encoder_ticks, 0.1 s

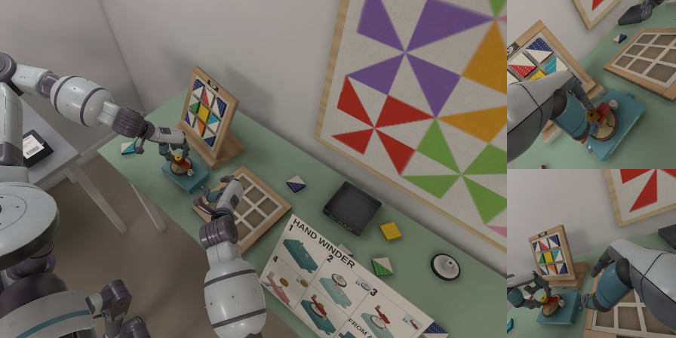R joints 108 59 -68 130 62 -42 95, 657 -9 178, -5 82 -57, 100 6 0, 27, tips 22 25 153, 22 91 155, 9 55 93. L joints -9 115 45 133 69 -55 62, 631 239 103, -1 -1 -100, -98 19 1, 12, tips 21 -36 153, 23 -80 155, 9 -56 79. Torso joints 291. Base. Camera 423 -568 1099, 33 48 -81, 80 -60 -2
3275,2715,1274,3526,2757,1566,3129,27,22,25,153,22,91,155,9,55,93,1949,3353,2561,3560,2833,1425,2752,12,21,-36,153,23,-80,155,9,-56,79,291,0,0,2048

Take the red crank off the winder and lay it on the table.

3275,2716,1274,3526,2758,1567,3129,28,22,25,153,22,92,155,9,55,92,1901,3405,2618,3586,2769,1253,3053,0,23,-47,150,25,-67,151,9,-55,79,291,0,0,2048
